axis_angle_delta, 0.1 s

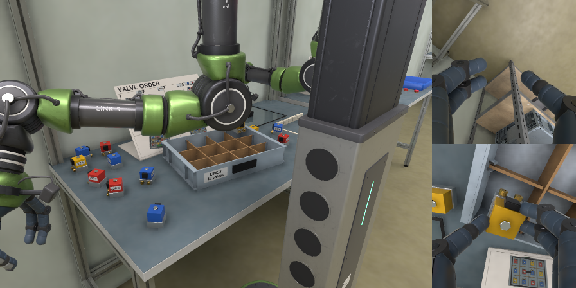R 435 -274 114, 0 -4 -100, -23 97 -4, 33, tips 0 -25 145, 12 26 146, -12 25 147. L 172 566 152, 0 0 -100, -64 76 0, 40, tips 0 29 145, 12 -28 146, -12 -28 146. Base. Camera -319 583 512, 66 -63 -41, -69 -73 1

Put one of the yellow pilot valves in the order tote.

right position: 0.1 0.0 -3.7; rotation: 0.02 -1.00 0.02 0.1; gripper: 1.8; thumb: 0.0 1.5 -0.5; index: 0.0 -1.1 -0.3; middle: 0.0 -1.5 -0.5
left position: 0.1 0.0 0.0; gripper: 4.0; thumb: 0.0 0.0 0.0; index: 0.0 0.0 0.0; middle: 0.0 0.0 0.0
base: 0.0 0.0 0.0
